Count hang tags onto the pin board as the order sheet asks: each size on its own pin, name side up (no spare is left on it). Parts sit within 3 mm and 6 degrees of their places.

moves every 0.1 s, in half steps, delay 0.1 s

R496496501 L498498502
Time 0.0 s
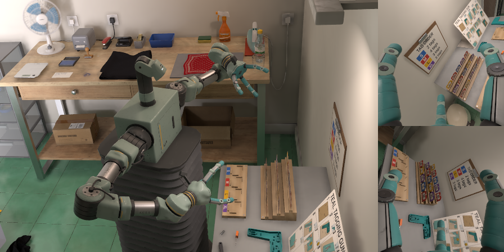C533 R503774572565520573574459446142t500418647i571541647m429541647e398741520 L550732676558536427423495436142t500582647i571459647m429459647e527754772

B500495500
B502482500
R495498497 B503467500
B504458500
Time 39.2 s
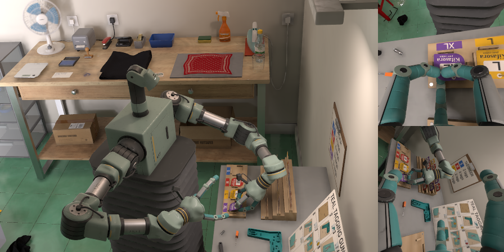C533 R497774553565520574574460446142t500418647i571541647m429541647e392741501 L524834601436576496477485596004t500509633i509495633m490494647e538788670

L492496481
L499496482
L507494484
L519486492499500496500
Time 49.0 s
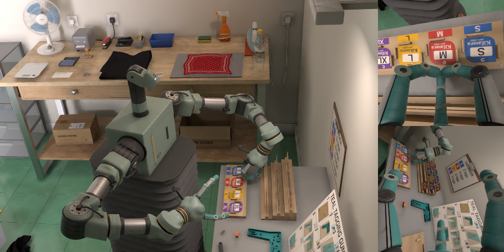C533 R497774553565520574574460446142t500418647i571541647m429541647e392741501 L537830643455589496474491596004t500509633i508495633m490494647e541776712

L504468383493488418500e519482409
L503470385493488418500e518474391
L503470387493488418500e513474377
L503472387493490420500
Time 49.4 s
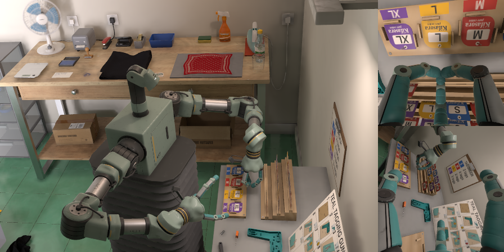C533 R497774553565520574574460446142t500418647i571541647m429541647e392741501 L540825622502600493468508594004t500509633i508495633m490494647e545771694

L507474389493490422500
L510476392494490426500
L518478399493492432500
L524482412495492440500
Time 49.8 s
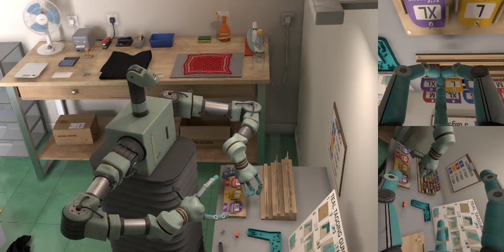C533 R497774553565520574574460446142t500418647i571541647m429541647e392741501 L542822607537592492468521592004t500509633i508495633m490494647e545767678

L536492434495494450500
L547504459496494458500
L543524480496496468500e485542474
L529540492498498478500e488552488
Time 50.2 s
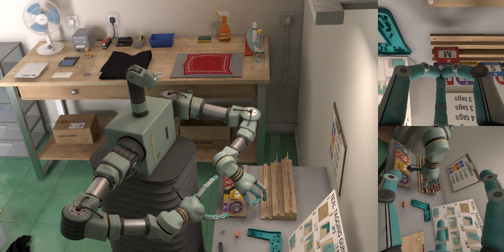C533 R497774552565520574574460446142t500418647i571541647m429541647e392740501 L549821594565576492473533591004t500509633i508495633m490494647e542767661

L516546499
L504546501
L500538502499500496500
L498530502
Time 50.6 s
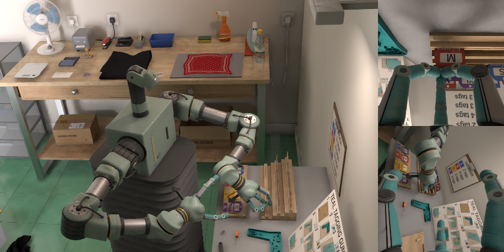C533 R497774553565520574574460446142t500418647i571541647m429541647e392741501 L552827594570571492475535590004t500509633i508495633m490494647e541773661

L498520502
hold
hold
hold
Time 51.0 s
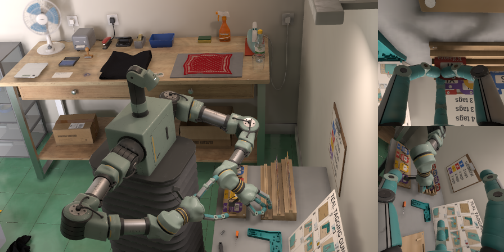C533 R497774553565520574574460446142t500418647i571541647m429541647e392741501 L552831593571570492475535590004t500509633i508495633m490494647e540776661

hold
Lm503502499
hold
Lm503502499
Lm503502499
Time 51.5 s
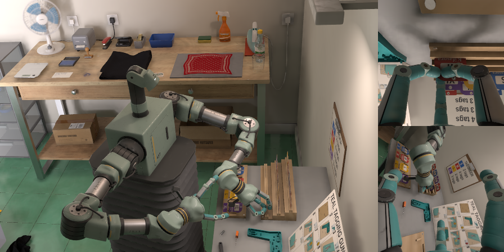C533 R497774553565520574574460446142t500418647i571541647m429541647e392741501 L552831593570570492475535590003t500509633i508495633m492495646e540776661

Lm503502499
Lm503502498
Lm504503498
hold
Lm503503498
hold
Lm503503498
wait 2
L498488502
L498478502
L498466502
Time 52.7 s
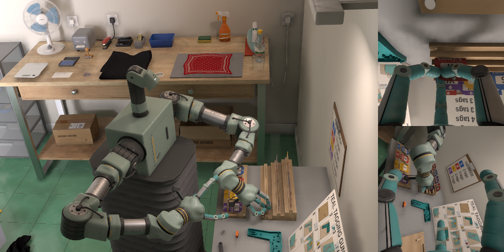C533 R497774553565520574574460446142t500418647i571541647m429541647e392741501 L552831593570570492475535590001t500509633i509496633m494497645e540776661

L497458507500500502500
L492456520500502512500
L483458540501502524500
L474466566502504544500
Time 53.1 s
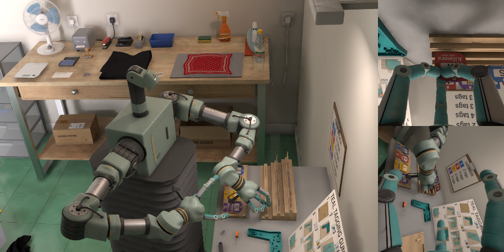C533 R497774552565520574574460446142t500418647i571541647m429541647e392741501 L552825595568572492474535590001t500509633i509496633m494497645e542771663

L465476586503508560500
L461484597504510575500
L461490597503512583500e514502628
L461494595504512585500e506510619
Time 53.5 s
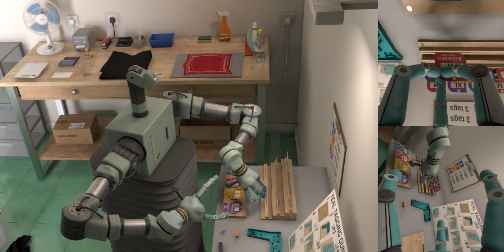C533 R497774553565520574574460446142t500418647i571541647m429541647e392741501 L547822605547588491469526592001t500509633i509496633m494497645e545767676

L463498593504512587500e498518610
L464502590504512587500e494520597
L464504588503512589500e490524585
L464508590503510589500e486528578
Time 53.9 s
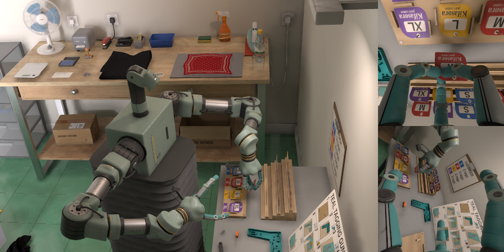C533 R497774553565520574574460446142t500418647i571541647m429541647e392741501 L539823621498600493468506594001t500509633i509496633m494497645e545770697

L463514593502510587500
L464522592503510581500
L465532586501508571500
L472538566502506555500
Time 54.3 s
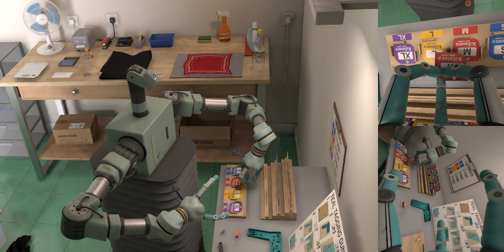C533 R497774553565520574574460446142t500418647i571541647m429541647e392741501 L533825633459591495472493596001t500509633i509496633m494497645e543773705

L480538544501504536500
L488528525502504522500
hold
hold
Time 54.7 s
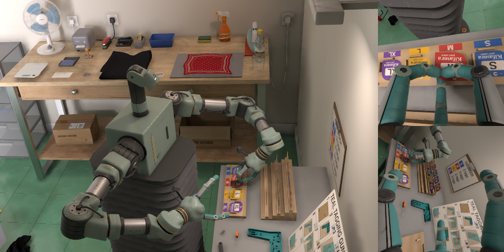C533 R497774553565520574574460446142t500418647i571541647m429541647e392741501 L529831642437577497478486597001t500509633i509496633m494497645e541778709

L499502504500500500500
L498500502
hold
hold
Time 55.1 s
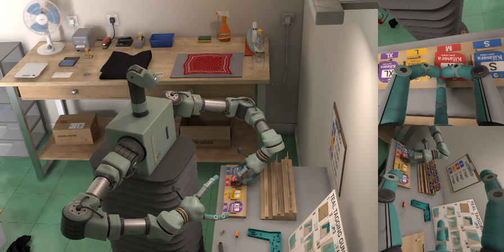C533 R497774553565520574574460446142t500418647i571541647m429541647e392741501 L529831642436577498479485597001t500509633i509496633m494497645e541779709

L498500500
L500504500500498500500
L500508500
L500510500
L498510502
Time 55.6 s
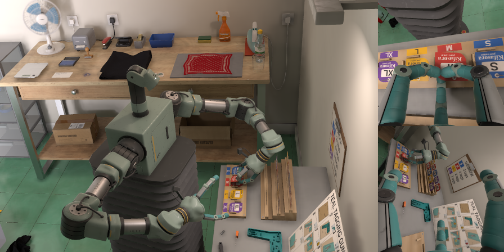C533 R497774553565520574574460446142t500418647i571541647m429541647e392741501 L529832642436577497478485596001t500509633i509496633m494497645e541779709

L498510502
hold
hold
L498500502
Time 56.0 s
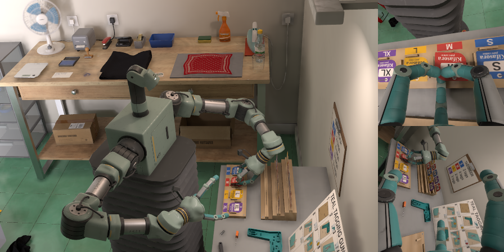C533 R497774553565520574574460446142t500418647i571541647m429541647e392741501 L529834642436577497478485596001t500509633i509496633m494497645e541780709

hold
hold
Lm498499500
hold
hold
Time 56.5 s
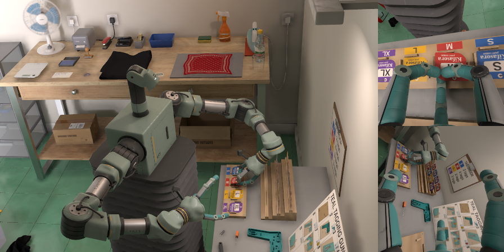C533 R497774553565520574574460446142t500418647i571541647m429541647e392741501 L529834642436577497478485596002t500509633i509496633m493497646e541781709

Lm498499500
hold
hold
Lm499499501
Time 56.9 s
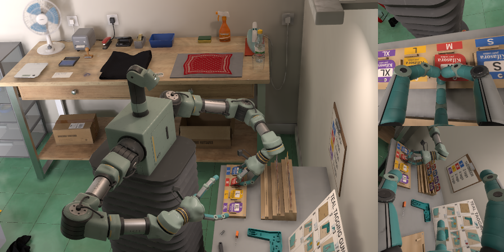C533 R497774553565520574574460446142t500418647i571541647m429541647e392741501 L529834642436577497478485596004t500509633i508495633m491495646e541781709

hold
hold
hold
hold
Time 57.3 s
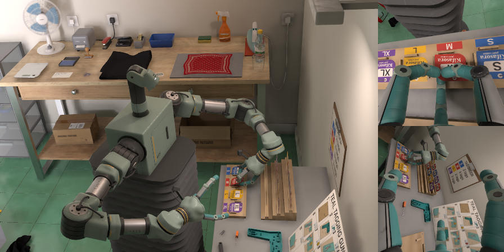C533 R497774553565520574574460446142t500418647i571541647m429541647e392741501 L529834642436577497478485596004t500509633i508495633m490495646e541780709

L495498497
L493498493
L491498485
L492498481
L498496480498500500500
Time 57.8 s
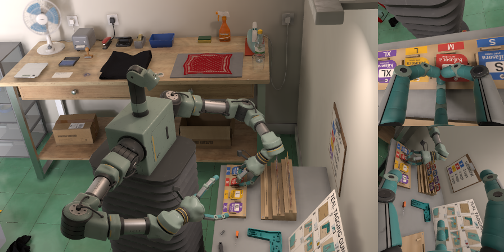C533 R497774553565520574574460446142t500418647i571541647m429541647e392741501 L528834641436577497478485596004t500509633i508495633m490495646e541781708

L506494480
L519488480498500498500
L528480474499500492500
L539470458499496476500
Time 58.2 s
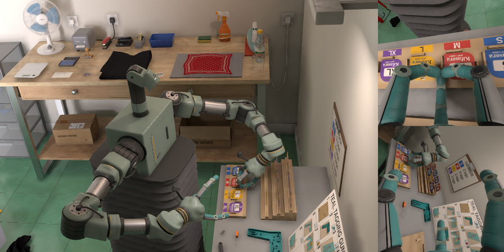C533 R497774553565520574574460446142t500418647i571541647m429541647e392741501 L529834637436577497478486596004t500509633i508495633m490495646e541781705

L545460439498494458500
L548452420497492440500
L546450410496490427500e516458442
L542452409495490420500e513460439
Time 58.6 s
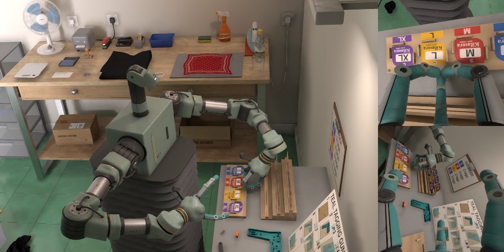C533 R497774553565520574574460446142t500418647i571541647m429541647e392741501 L537828627455589495472492596004t500509633i508495633m490495646e544774697

L538454409494490416500e510464435
L536456412494490414500
L536458412494488414500
L536460412494488414500
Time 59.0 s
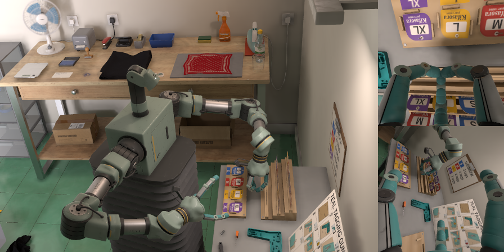C533 R497774553565520574574460446142t500418647i571541647m429541647e392741501 L545822613498600492467507594004t500509633i508495633m490495646e546768687

L539460413494488416500
L543464417493490420500
L548468422494492424500
L556480439496492434500e484506426
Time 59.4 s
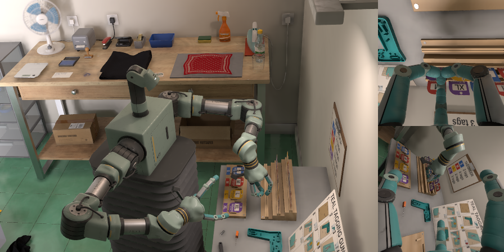C533 R497774552565520574574460446142t500418647i571541647m429541647e392741501 L553817599541591491468523592004t500509633i508495633m490495646e545762671

L561494458496494444500
L550516476498494458500
L537536489498496468500
L518546497
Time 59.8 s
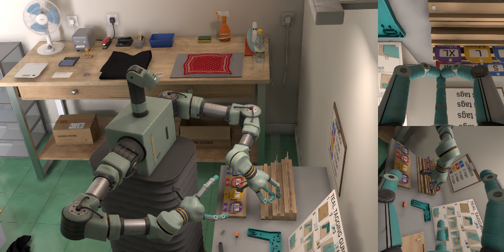C533 R497774552565520574574460446142t500418647i571541647m429541647e392741501 L562816593564576492473533590004t500509633i508495633m490495646e543764665

L508548500
L502540502
L498534502
hold
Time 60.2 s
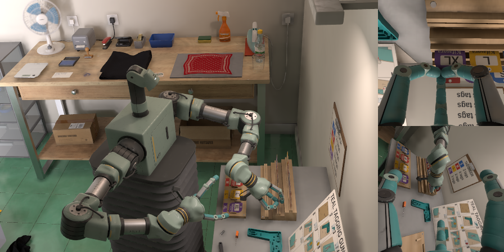C533 R497774553565520574574460446142t500418647i571541647m429541647e392741501 L564824592570571492475535590004t500509633i508495633m490495646e542772664

L499512504
L499502504
hold
hold
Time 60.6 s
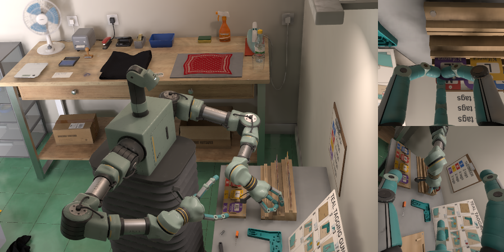C533 R497774553565520574574460446142t500418647i571541647m429541647e392741501 L564826592570571492475535590004t500509633i508495633m490495646e541773664

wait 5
Lm503502499
hold
Lm503501499
Lm503501499
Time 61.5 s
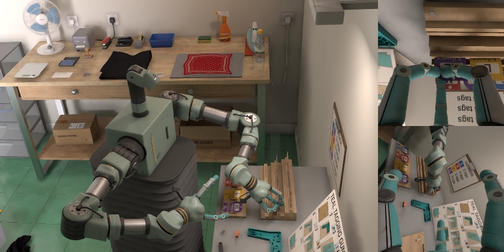C533 R497774553565520574574460446142t500418647i571541647m429541647e392741501 L564826592570571492475535590003t500509633i508495633m492496646e541773664

Lm503502499
hold
Lm504502498
hold
Lm504502498
hold
Lm504501498
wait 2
L498488502
L498478502
L498464502
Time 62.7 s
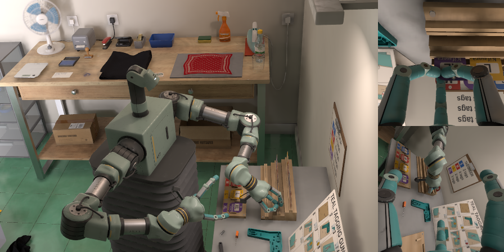C533 R497774553565520574574460446142t500418647i571541647m429541647e392741501 L564826592570571492475535590001t500509633i509496633m494496645e541773664

L497458505
L483456507500502512500
L464462513501504528500m503503498
L446470516501506549500
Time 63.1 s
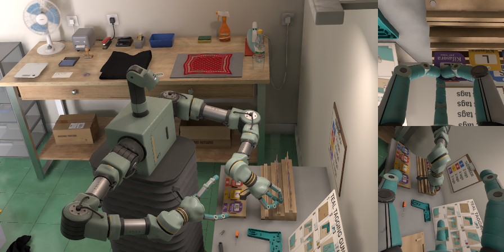C533 R497774553565520574574460446142t500418647i571541647m429541647e392741501 L563820592568573492474535590001t500509632i509496633m494496645e543767665

L431484521502508565500
L426494520504510575500m503503498
L427502522503510579500
L430506519503512581500
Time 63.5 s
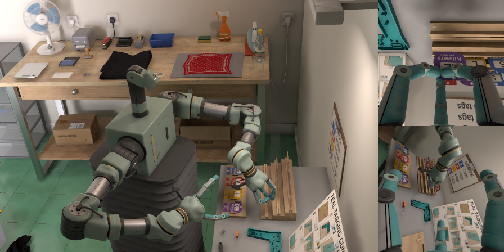C533 R497774553565520574574460446142t500418647i571541647m429541647e392741501 L554818595546588491469526592001t500509633i509496633m494497645e544764669

L432508519503510583500
L434510519503512583500e499532514
L436512518503510583500
L434518519501510583500
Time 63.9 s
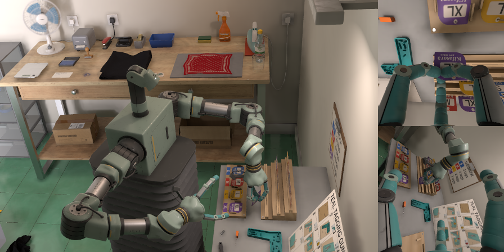C533 R497774553565520574574460446142t500418647i571541647m429541647e392741501 L541821598498600492467507594001t500509633i509496633m494497645e545767673

L434524519501510583500
L434534519503510581500
L438542516502510573500
L452544513503508558500
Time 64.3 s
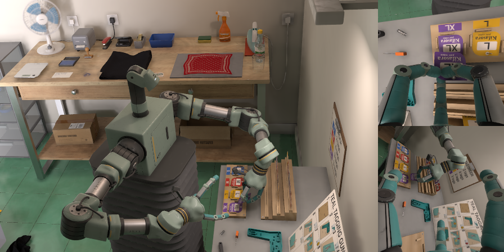C533 R497774553565520574574460446142t500418647i571541647m429541647e392741501 L531824600460592494471494596001t500509633i509496633m494497645e544773673

L465542511502506540500
L481530506501502524500
hold
hold
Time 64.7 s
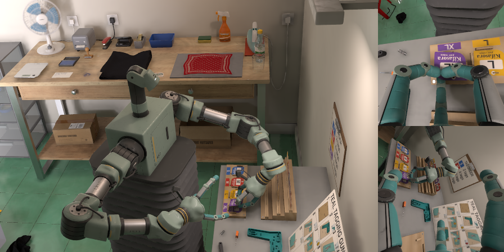C533 R497774553565520574574460446142t500418647i571541647m429541647e392741501 L524830601437578497477486596001t500509633i509496633m494497645e541781671

L498500502500500500500
hold
hold
L498500502
L498504502
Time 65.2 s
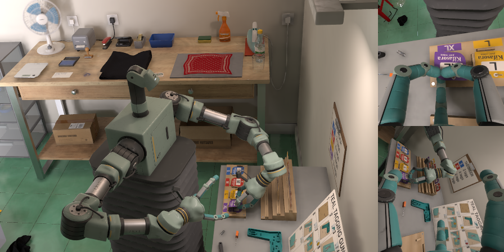C533 R497774553565520574574460446142t500418647i571541647m429541647e392741501 L524831601436577497478486596001t500509633i509496633m494497645e541782671

L498508502
L499510504
L499510504
L498510502
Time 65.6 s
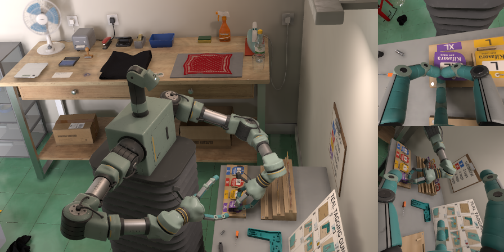C533 R497774553565520574574460446142t500418647i571541647m429541647e392741501 L524833601436577497478485596001t500509633i509496633m494497645e541782671

L498506502
hold
hold
hold
Lm498499500
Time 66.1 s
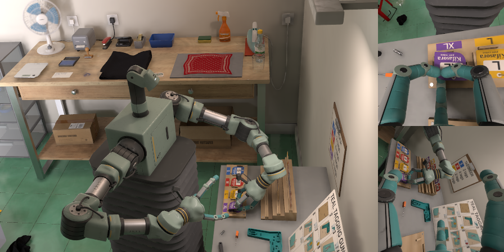C533 R497774553565520574574460446142t500418647i571541647m429541647e392741501 L524834601436577497478486596001t500509633i509496633m494497645e540783671

hold
hold
Lm498499500
hold
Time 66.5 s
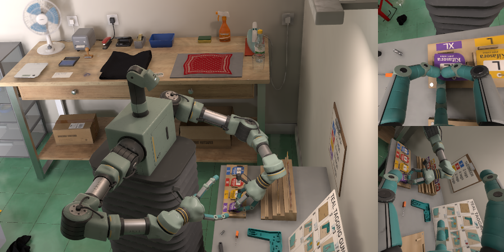C533 R497774553565520574574460446142t500418647i571541647m429541647e392741501 L524834601436577497478486596003t500509633i508495633m492496645e540783671

hold
Lm499499501
hold
hold
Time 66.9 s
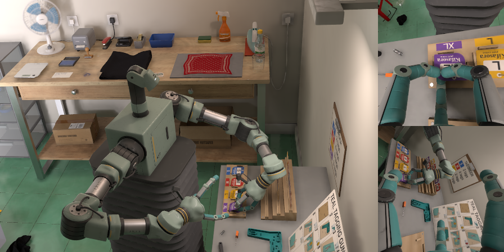C533 R497774553565520574574460446142t500418647i571541647m429541647e392741501 L524834601436577497478486596004t500509633i508495633m490495646e540783671

hold
hold
hold
L496498499
L491498494
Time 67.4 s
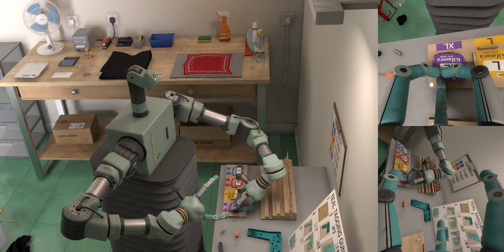C533 R497774553565520574574460446142t500418647i571541647m429541647e392741501 L524834601436577497478486596004t500509633i508495633m490494646e540783671

L489498486
L490498481
L499496482
L509494484
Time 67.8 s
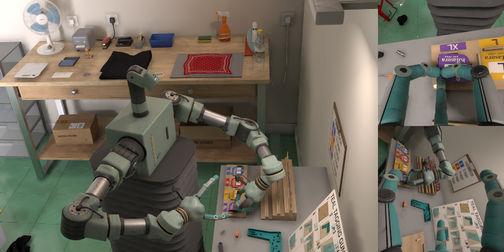C533 R497774553565520574574460446142t500418647i571541647m429541647e392741501 L523834599436577497478485596004t500509633i508495633m490494646e540783668

L521488490500498498500
L532480498500498492500
L547468510499496476500
L561456521498494456500
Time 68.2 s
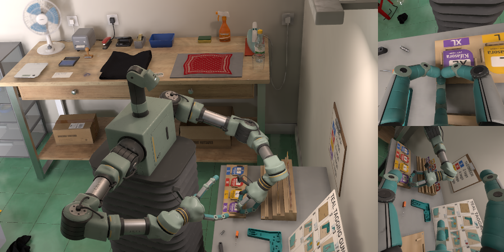C533 R497774553565520574574460446142t500418647i571541647m429541647e392741501 L527832597439579497476486596004t500509633i508495633m490494646e540780666

L566450528496492438500e524452552
L565448532496492427500
L559450534496490423500
L557452532495490421500
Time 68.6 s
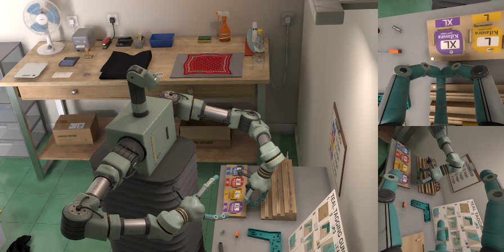C533 R497774553565520574574460446142t500418647i571541647m429541647e392741501 L537826601465594494470495595004t500509633i508495633m490494646e543775673

L555456530495490420500
L555458530495490420500
L555460530495490420500e507466525
L556462528495490420500
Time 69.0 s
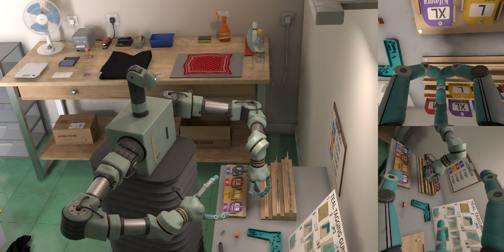C533 R497774553565520574574460446142t500418647i571541647m429541647e392741501 L548820606513599491466513593004t500509633i508495633m490494646e546765682

L562466527495490421500
L565472522496490423500
L566486514497492429500
L562502505496492438500
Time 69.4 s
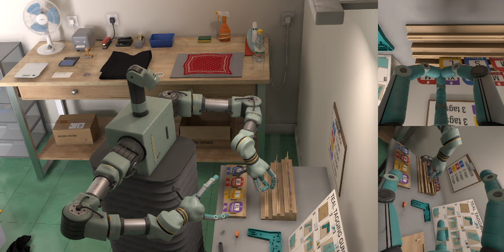C533 R497774553565520574574460446142t500418647i571541647m429541647e392741501 L558816609548587491469526591004t500509633i508495633m490494646e546763683

L547522499497494452500
L530538498498496466500
L514544501
L507544503
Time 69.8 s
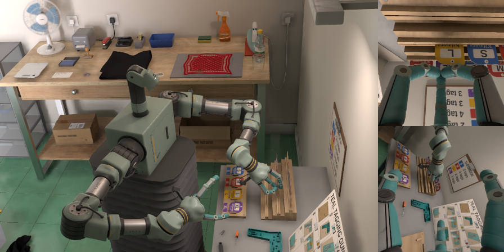C533 R497774553565520574574460446142t500418647i571541647m429541647e392741501 L566819609569572492474535590004t500509633i508495633m490494646e546767681

L500538502
L498532502
L498520502
hold
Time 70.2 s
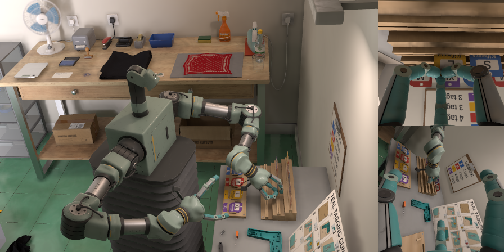C533 R497774553565520574574460446142t500418647i571541647m429541647e392741501 L567825609570571492475535590004t500509633i508495633m490494646e545772681

hold
hold
hold
Lm503502499
hold
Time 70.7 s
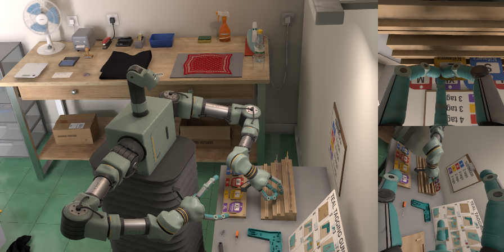C533 R497774553565520574574460446142t500418647i571541647m429541647e392741501 L567826609570571492475535590004t500509633i508495633m491495646e545773681

Lm503502499
Lm503502499
Lm503502499
Lm504502498
Lm504502498
L498498502m504501498
Lm505501498
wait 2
L498490502m504502498
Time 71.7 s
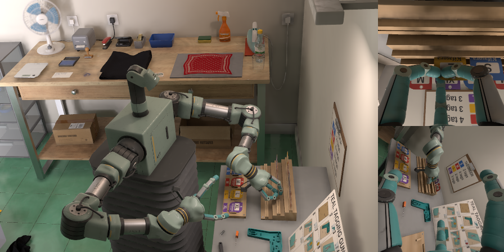C533 R497774553565520574574460446142t500418647i571541647m429541647e392741501 L567826609570571492475535590001t500509632i509495633m494496646e545773681

L498480502
L498466502
L496458503500500502500
L483456509500502512500m502502498
